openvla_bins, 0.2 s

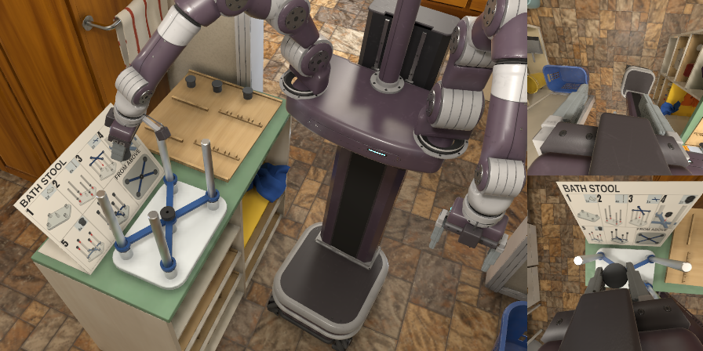R -348 -66 1155, -36 54 76, 19 -75 63, 40. L 395 153 948, 1 68 74, -86 -37 36, 94. Base. Camera 2051, 1 -63 -78

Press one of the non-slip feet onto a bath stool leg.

107 156 105 131 106 105 83 128 128 128 128 128 128 255 128 128 128
